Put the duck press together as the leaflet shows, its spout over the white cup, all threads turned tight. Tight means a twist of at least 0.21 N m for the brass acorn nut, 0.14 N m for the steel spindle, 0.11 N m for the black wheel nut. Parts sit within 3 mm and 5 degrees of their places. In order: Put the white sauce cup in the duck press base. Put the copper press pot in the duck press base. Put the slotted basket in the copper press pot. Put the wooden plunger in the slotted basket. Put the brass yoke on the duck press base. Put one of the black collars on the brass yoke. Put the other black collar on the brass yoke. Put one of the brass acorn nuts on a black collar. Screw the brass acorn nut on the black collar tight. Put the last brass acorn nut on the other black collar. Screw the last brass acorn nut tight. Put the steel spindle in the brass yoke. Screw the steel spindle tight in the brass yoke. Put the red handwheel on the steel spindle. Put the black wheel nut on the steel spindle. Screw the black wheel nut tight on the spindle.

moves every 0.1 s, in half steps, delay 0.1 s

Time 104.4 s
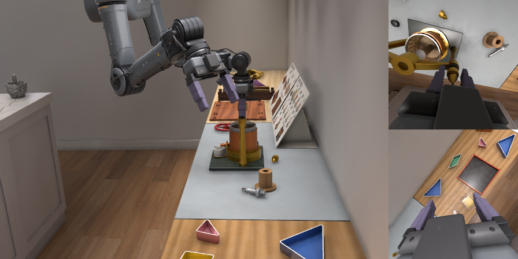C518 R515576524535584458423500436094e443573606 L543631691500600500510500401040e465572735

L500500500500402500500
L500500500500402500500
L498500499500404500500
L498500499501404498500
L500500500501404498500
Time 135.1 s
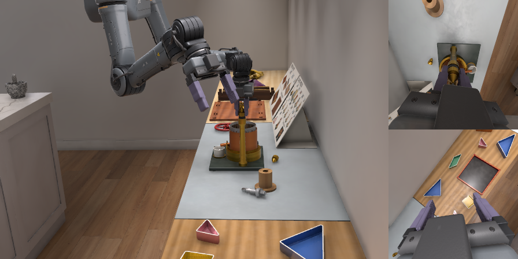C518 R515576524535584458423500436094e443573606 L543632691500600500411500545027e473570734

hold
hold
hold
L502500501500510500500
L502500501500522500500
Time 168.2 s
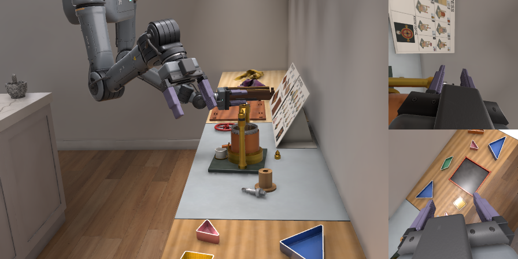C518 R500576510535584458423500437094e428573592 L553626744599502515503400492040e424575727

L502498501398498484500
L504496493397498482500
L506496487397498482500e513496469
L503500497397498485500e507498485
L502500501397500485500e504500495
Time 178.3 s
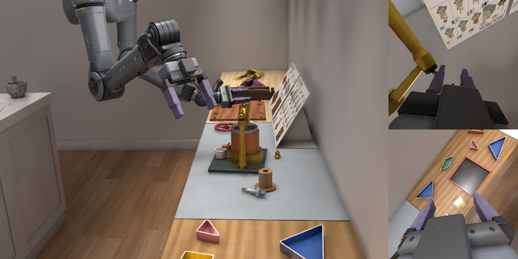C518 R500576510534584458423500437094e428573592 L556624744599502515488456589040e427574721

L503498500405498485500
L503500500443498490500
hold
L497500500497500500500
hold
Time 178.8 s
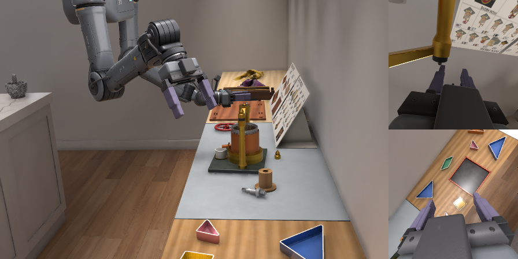C518 R500576510534584458423500437094e428573592 L556624744599502515485501599040e429574717

L500500500
L503500500502500501460
hold
L500500500
hold
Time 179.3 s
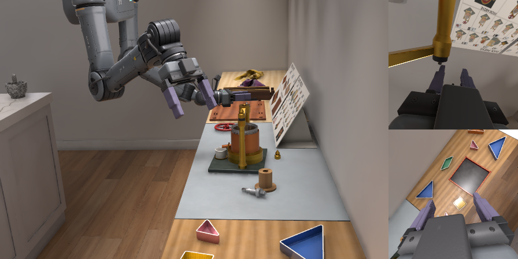C518 R500576510534584458423500437094e428573592 L556624744599502515485501599040e429574716

hold
hold
hold
hold
L500500500507500501500
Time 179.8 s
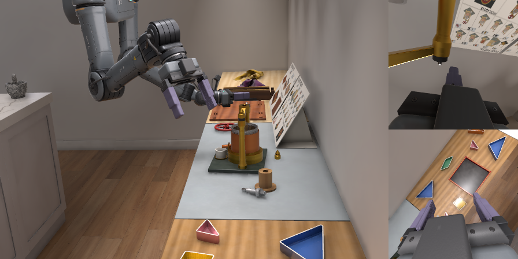C518 R500576510534584458423500437094e428573592 L556624744599502515485501599000e429574716

L500500500544502507500
L500500500582502512500
L499500502599502514500e486504538
L500500500603502515500
L500500500605502516500
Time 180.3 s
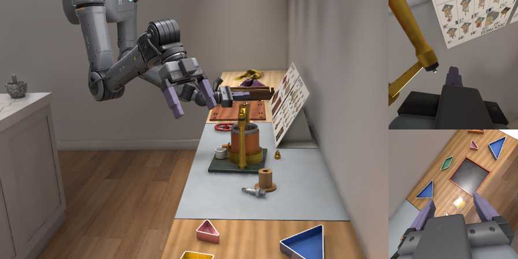C518 R500576510534584458423500437094e428573592 L556624744599502515490434574000e426575724

L500500500602502516500
L500500500602502516500
L500500500602502516500
L500500500603502515500e502500544
L500500500603502515500
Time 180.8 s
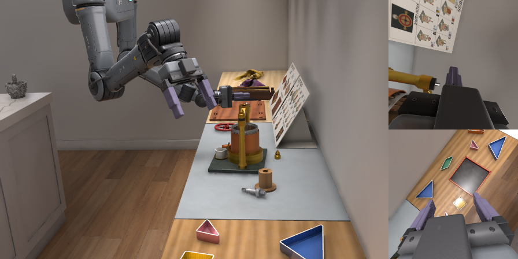C518 R500576510534584458423500437094e428573592 L556624744599502515503400495000e425575731

L502500501603502518500
L501500498602502516500
L500500500602502516500
L500500500602502516500
L500500500603502515500
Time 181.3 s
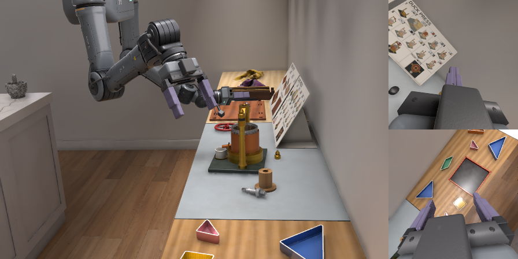C518 R500576510534584458423500437094e428573592 L556624744599502515514451414000e427574742

L500500500603502515500
L500500500602502516500
L502500501602502516500
L503500500602502516500e527492533
L500500500602502516500
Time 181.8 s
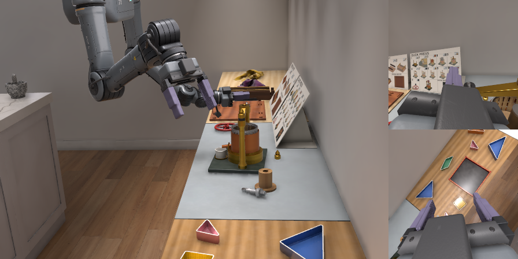C518 R500576510534584458423500437094e428573592 L556624744599502515511555417000e434572753

L500500500603502515500
L500500500603502515500
L503500500602502516500
L500500500603502518500
L500498500603502515500
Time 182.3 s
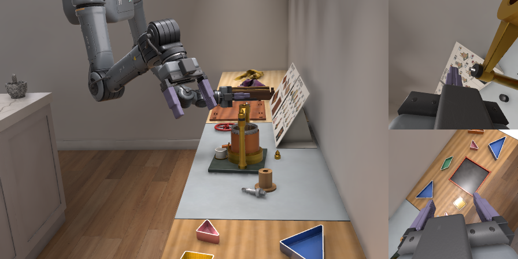C518 R500576510534584458423500437094e428573592 L556624744599502515497600501000e440570759

L500500500603502515500
L501500498603502515500
L500500500602502516500
L500500503602502516500
L502500501603502515500
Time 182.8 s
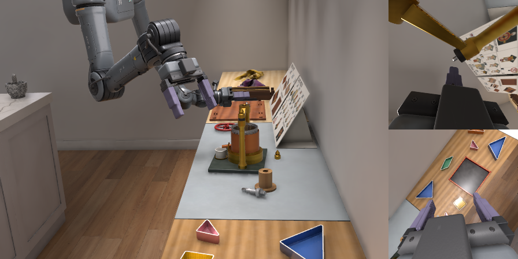C518 R500576510534584458423500437094e428573592 L556624744599502515486553584000e446568762

L501500498603502515500
L501500498602502516500
L500500500602502516500e526488509
L500500500598502515540
L502500501560502510500
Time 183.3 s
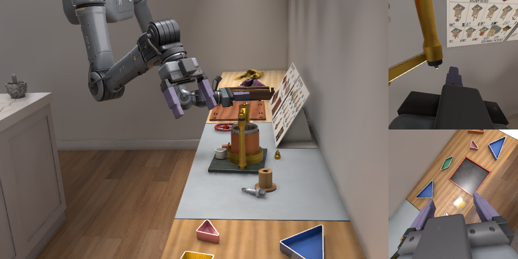C518 R500576510535584458423500437094e428573592 L556624744599502515487458590000e453566764

L500500500
hold
L498500499500500500500
L500500500
hold
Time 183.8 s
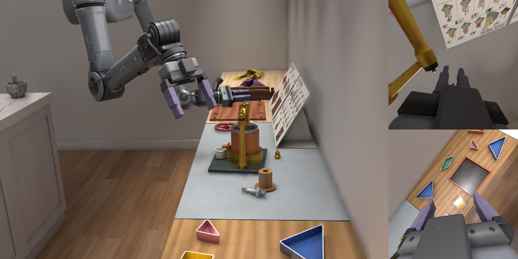C518 R500576510534584458423500437094e428573592 L556624744599502515488450586037e453565764

hold
hold
hold
L500500500456500493500
L500500500411498487500
L498502499398496484500
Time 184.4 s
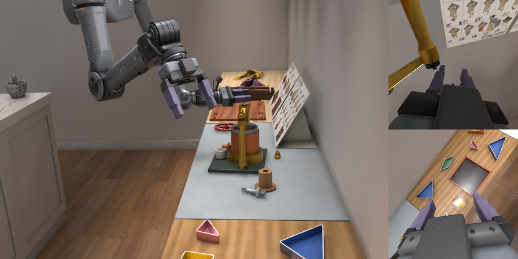C518 R500576510535584458423500437094e428573592 L557624744599502514487472595040e453566764

L498502499398498484500
L500500500398498484500
L500498500397498485500
L498500499397498485500
L500500500397498485500
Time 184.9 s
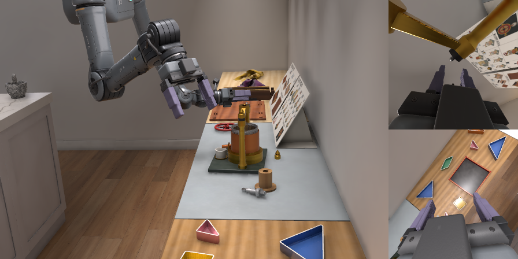C518 R500576510535584458423500437094e428573592 L556624744599502515488566574040e446568762

L500502500395498484500e484506489
L500500500397496485500
L500500500398496484500
L498500499398498484500
L497502500397498485500
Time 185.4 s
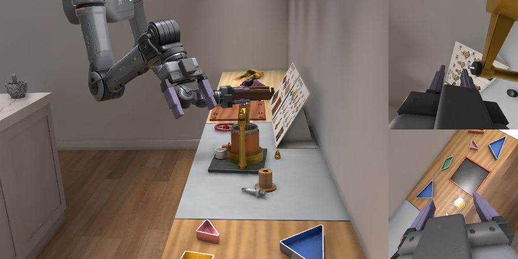C518 R500576510535584458423500437094e428573593 L556624744599502515502597476040e439571757

L499500502397498485500
L500500500398498484500
L500502500398498484500
L500500500397498485500
L500500500397498485500
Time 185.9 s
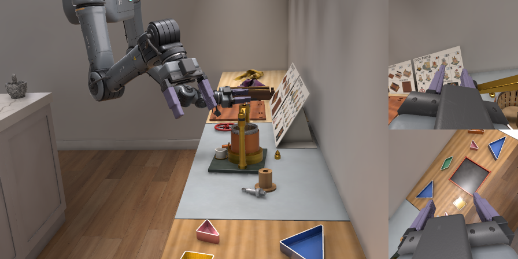C518 R500576510535584458423500437094e428573592 L556624744599502515513532406040e432573750

L500500500398498484500
L498500499398498484500e485504474
L500500500397498485500
L500500500397498485500
L498502499397498485500
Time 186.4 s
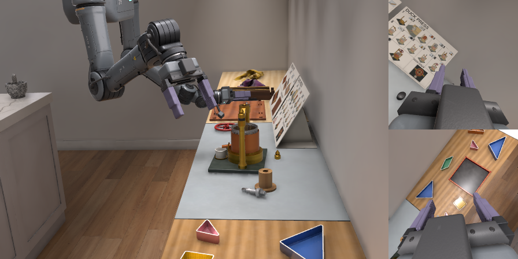C518 R500576510535584458423500437094e428573593 L556624744599502515513437423040e427574742

L498500499398498484500
L502500501398498484500
L500500500397498485500
L500500500397498485500
L500502500398498484500e499500467
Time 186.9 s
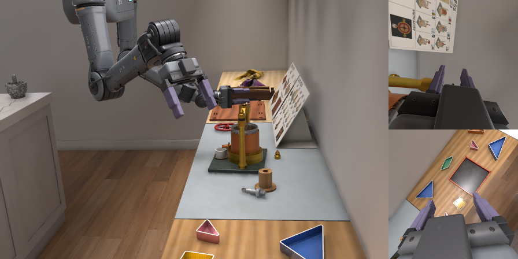C518 R500576510535584458423500437094e428573593 L556624744599502515502400502040e425575733

L500500500398496484500
L500500500397498485500
L500500500397498485500
L500500500398498484500
L501500498398498484500
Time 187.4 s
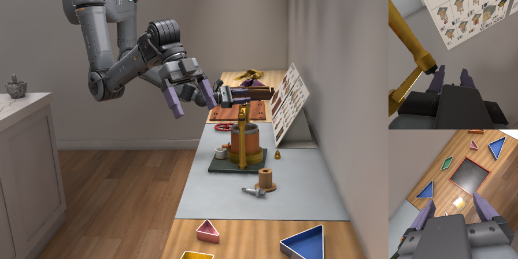C518 R500576510535584458423500437094e428573592 L556625744599502515489447584040e426575723

L500500500405498485500e512496474
L500500500441498492500
hold
L500500500497500500500
hold
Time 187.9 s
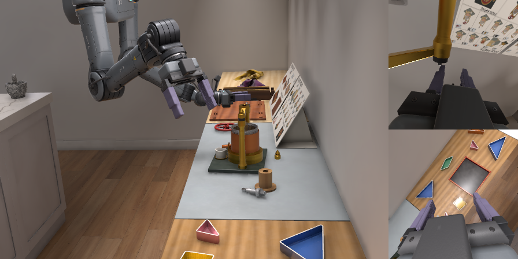C518 R500576510535584458423500437094e428573592 L556624744599502515485501599040e429574717

hold
L500500500501500498460
hold
hold
hold
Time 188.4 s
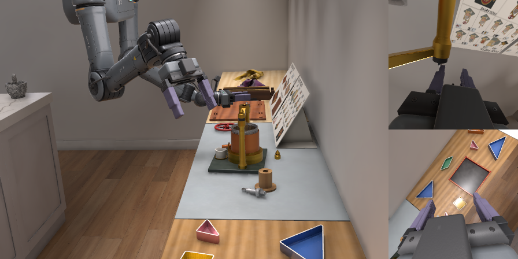C518 R500576510534584458423500437094e428573592 L556625744599502515485501599040e429574717

hold
hold
hold
hold
L500500500507500501500
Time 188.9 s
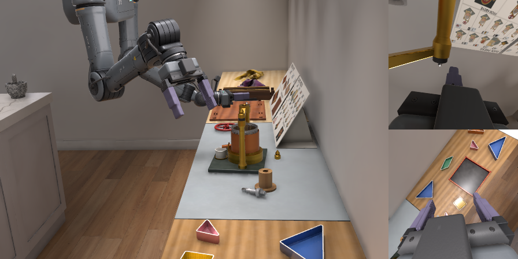C518 R500576510534584458423500437094e428573592 L556625744599502515485501599000e429574717

L500500500543500508500
L500500500583502513500
L500500500602502516500
L500500500605502516500
L500500500603502515500e489502543
